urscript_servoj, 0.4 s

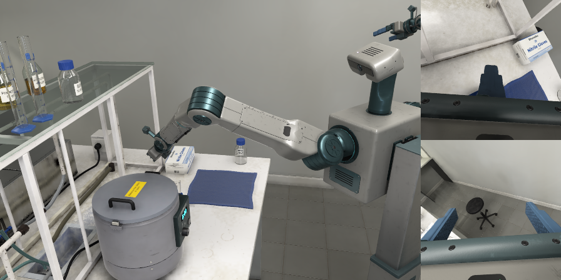R joints 47 96 97 -85 70 25, 493 -619 658, 91 3 -42, -11 -95 -30, 110. L joints -37 127 90 -25 7 -4, 682 568 276, 73 -6 -68, 24 -91 33, 0. Torso joints 842. Camera -650 1079 987, 78 -46 -42, -52 -85 -4
servoj([0.8136, 1.6781, 1.6904, -1.4757, 1.2294, 0.4400]) # right
rq_move(0) # right
servoj([-0.6430, 2.2159, 1.5781, -0.4387, 0.1196, -0.0639]) # left
rq_move(255) # left
set_torso([0.842])

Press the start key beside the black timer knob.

servoj([0.8220, 1.6722, 1.6923, -1.4812, 1.2375, 0.4417]) # right
servoj([-0.6550, 2.0243, 1.9302, -0.2864, -0.4940, -0.4685]) # left
